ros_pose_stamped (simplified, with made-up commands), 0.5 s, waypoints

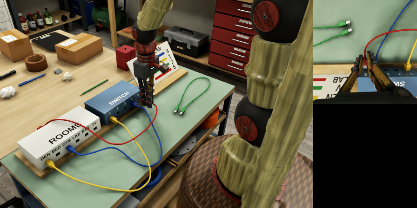R 485 -160 50, -4 0 -100, -1 100 0, 13. Base. Camera -49 496 670, 48 -64 -60, -79 -61 0
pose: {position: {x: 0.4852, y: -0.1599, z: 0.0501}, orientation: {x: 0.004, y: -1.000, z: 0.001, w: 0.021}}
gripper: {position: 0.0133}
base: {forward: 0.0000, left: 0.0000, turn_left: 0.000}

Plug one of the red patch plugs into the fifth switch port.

pose: {position: {x: 0.4984, y: -0.1582, z: 0.0489}, orientation: {x: 0.005, y: -1.000, z: 0.001, w: 0.021}}
gripper: {position: 0.0000}
base: {forward: -0.0001, left: 0.0000, turn_left: 0.000}
